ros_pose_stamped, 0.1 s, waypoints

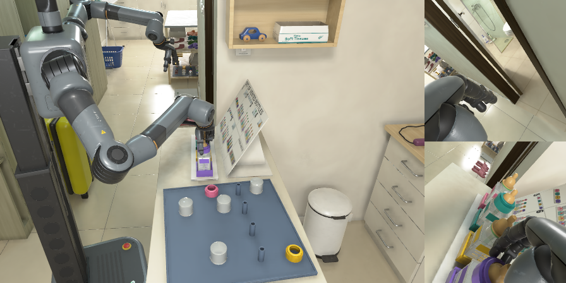R 497 -165 976, 0 -2 -100, 46 89 -2, 56, tips 17 10 124, 27 83 125, 6 83 125, -13 40 66. L 518 424 1119, 1 0 -100, -64 -77 0, 96, tips 17 13 122, 29 -106 123, 6 -107 125, -18 -107 121. Camera 168 -1184 1627, 29 81 -51, 94 -34 0
right_pose: {position: {x: 0.4972, y: -0.1653, z: 0.9761}, orientation: {x: 0.235, y: 0.972, z: -0.009, w: 0.002}}
right_gripper: {position: 0.0561}
right_thumb: {thumb_x: 0.0171, thumb_y: 0.0101, thumb_z: 0.1235}
right_index: {index_x: 0.0268, index_y: 0.0826, index_z: 0.1250}
right_middle: {middle_x: 0.0056, middle_y: 0.0828, middle_z: 0.1248}
right_ring: {ring_x: -0.0131, ring_y: 0.0401, ring_z: 0.0664}
left_pose: {position: {x: 0.5179, y: 0.4236, z: 1.1188}, orientation: {x: -0.940, y: 0.342, z: -0.002, w: 0.001}}
left_gripper: {position: 0.0960}
left_thumb: {thumb_x: 0.0169, thumb_y: 0.0126, thumb_z: 0.1220}
left_index: {index_x: 0.0291, index_y: -0.1060, index_z: 0.1235}
left_middle: {middle_x: 0.0056, middle_y: -0.1069, middle_z: 0.1246}
left_ring: {ring_x: -0.0180, ring_y: -0.1070, ring_z: 0.1210}

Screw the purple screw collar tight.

right_pose: {position: {x: 0.5006, y: -0.1656, z: 0.9785}, orientation: {x: -0.079, y: 0.997, z: -0.001, w: -0.002}}
right_gripper: {position: 0.0567}
right_thumb: {thumb_x: 0.0162, thumb_y: 0.0099, thumb_z: 0.1235}
right_index: {index_x: 0.0271, index_y: 0.0828, index_z: 0.1250}
right_middle: {middle_x: 0.0056, middle_y: 0.0829, middle_z: 0.1248}
right_ring: {ring_x: -0.0133, ring_y: 0.0400, ring_z: 0.0653}
left_pose: {position: {x: 0.5177, y: 0.4240, z: 1.1186}, orientation: {x: -0.937, y: 0.348, z: -0.002, w: 0.002}}
